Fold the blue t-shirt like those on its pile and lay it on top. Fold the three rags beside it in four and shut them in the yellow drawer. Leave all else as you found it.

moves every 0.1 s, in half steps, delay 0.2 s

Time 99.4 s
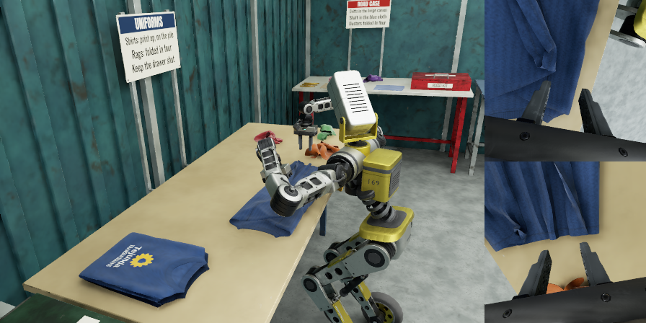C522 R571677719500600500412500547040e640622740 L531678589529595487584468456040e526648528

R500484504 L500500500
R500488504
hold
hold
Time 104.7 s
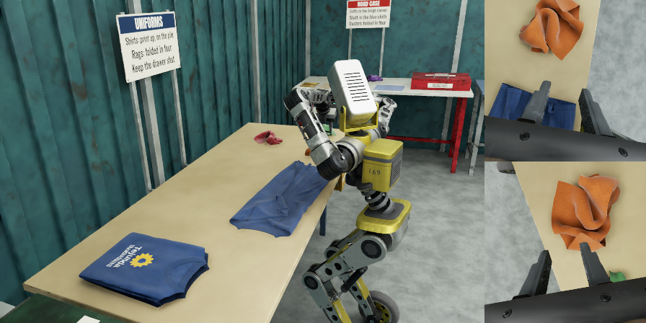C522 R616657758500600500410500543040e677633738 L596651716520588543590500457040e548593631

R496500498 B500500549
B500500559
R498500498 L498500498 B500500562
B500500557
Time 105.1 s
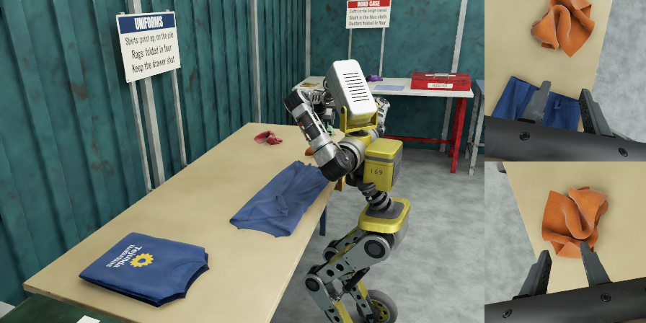C522 R601657757500600500406500533040e661633744 L586651713515588545594500467040e548592622

B500500546
B500500529
R502498502
R504500502 L504500502 B500500501
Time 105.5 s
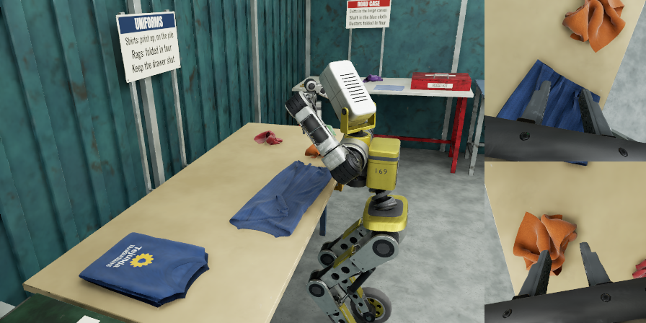C522 R579657752501600500402501518040e643633749 L572651706508588547598500482040e548593611

B500500501
R500500500 B500500504
B500500505
B500500507
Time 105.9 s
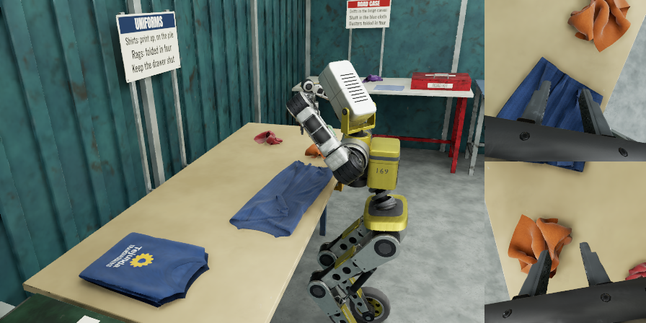C522 R578657752500600500401500517040e643633749 L571651706508588547599500483040e548592611

B500500509
B500500510
B500500511
B500500512
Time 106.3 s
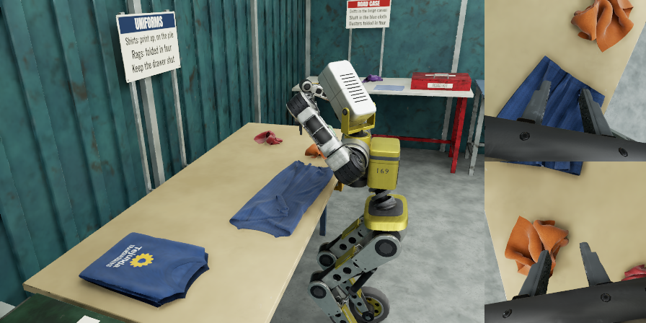C522 R575656751500600500401500515040e639633750 L569651705507588547599500486040e548592609

B500500513
B500500514
B500500515
B500500516
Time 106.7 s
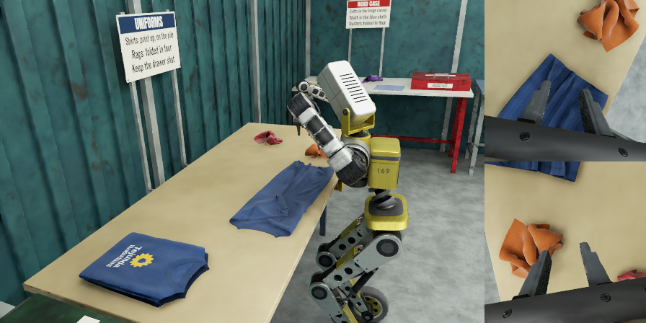C522 R570656749500600500401500511040e634633750 L566651703505588547599500489040e549592607

B500500517
B500500517
B500500518
B500500518
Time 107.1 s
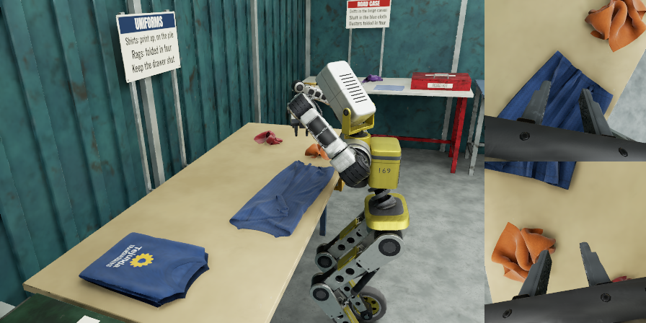C522 R564656747500600500400500506040e628633751 L562651700503588547600500494040e550592603

B500500518
B500500517
B500500517
B500500517
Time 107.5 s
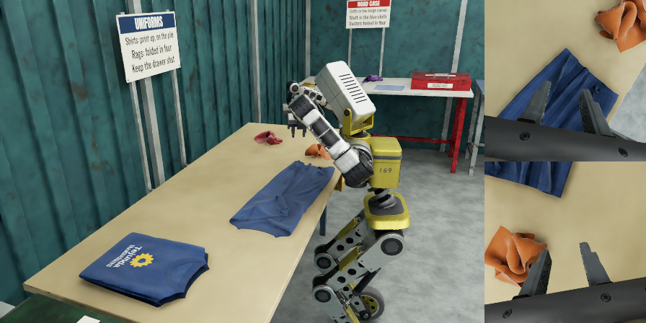C522 R557656744500600500400500501040e621633751 L558651697500588547600500500040e551592600

B500500517
B500500516
B500500516
B500500515
